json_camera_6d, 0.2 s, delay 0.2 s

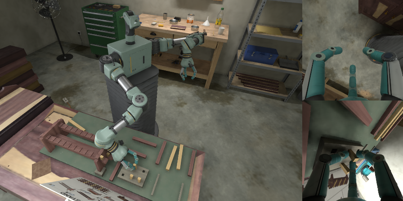R -101 365 939, 63 71 32, 69 -32 -65, 22, tips 0 -20 146, 17 9 146, -16 9 147. L 272 -176 1248, 11 87 48, -81 37 -46, 59, tips 0 37 146, 33 -19 147, -33 -19 147. Base. Camera 969, 3 -74 -67
{"right": {"position": [-0.101, 0.365, 0.939], "rotation": [0.360, -0.631, 0.687, 0.685, -0.321, -0.654], "gripper": 0.022, "thumb": [0.000, -0.020, 0.146], "index": [0.017, 0.009, 0.146], "middle": [-0.016, 0.009, 0.147]}, "left": {"position": [0.272, -0.176, 1.248], "rotation": [0.579, 0.338, -0.742, -0.808, 0.365, -0.463], "gripper": 0.059, "thumb": [0.000, 0.037, 0.146], "index": [0.033, -0.019, 0.147], "middle": [-0.033, -0.019, 0.147]}, "base": [0.000, 0.000, 0.000]}

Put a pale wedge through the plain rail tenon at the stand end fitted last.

{"right": {"position": [-0.101, 0.365, 0.940], "rotation": [0.361, -0.630, 0.688, 0.686, -0.321, -0.654], "gripper": 0.013, "thumb": [0.000, -0.016, 0.146], "index": [0.013, 0.007, 0.146], "middle": [-0.012, 0.007, 0.147]}, "left": {"position": [0.272, -0.177, 1.248], "rotation": [0.578, 0.337, -0.743, -0.808, 0.366, -0.463], "gripper": 0.060, "thumb": [0.000, 0.038, 0.146], "index": [0.033, -0.019, 0.147], "middle": [-0.033, -0.019, 0.147]}, "base": [0.000, 0.000, 0.000]}
